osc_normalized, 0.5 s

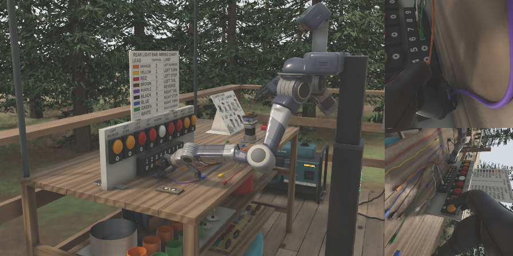R 399 -439 289, 71 0 -71, 0 100 0, 96, tips 15 -12 123, 21 106 124, 4 106 125, -13 107 122, -28 104 102. L 640 316 12, 73 30 -62, -38 93 0, 2, tips 15 -36 123, 16 -60 125, 7 -45 63, -10 -43 56, -22 -41 51. Base. Camera -224 1652 556, 45 -87 -20, -89 -46 0

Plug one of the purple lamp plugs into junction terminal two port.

[0.000, 0.000, 0.000, 0.000, 0.000, 0.000, -1.00, 0.000, 0.000, 0.000, 0.000, 0.000, 0.000, 0.000, 0.000, 0.000, 0.000, 0.000, 0.000, 0.000, 0.000, 0.000, 0.008, 0.000, 0.053, -0.009, 0.000, -0.012, 0.79, -0.002, 0.057, 0.010, -0.003, -0.066, 0.009, 0.000, 0.000, 0.000, 0.000, 0.000, 0.000, 0.000, 0.000, 0.000, 0.000, 0.000, 0.000]
